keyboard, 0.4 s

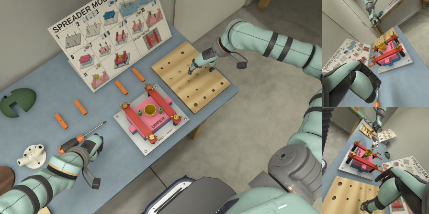R 136 814 431, 1 100 0, -99 0 -15, 41, tips 13 3 105, 12 76 105, 6 37 62. L -195 814 154, 0 100 0, -33 0 -95, 0, tips 18 -37 68, 14 -40 104, 5 -37 62. Base. Camera 959, 0 94 34, 100 0 0

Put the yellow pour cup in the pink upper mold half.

esc
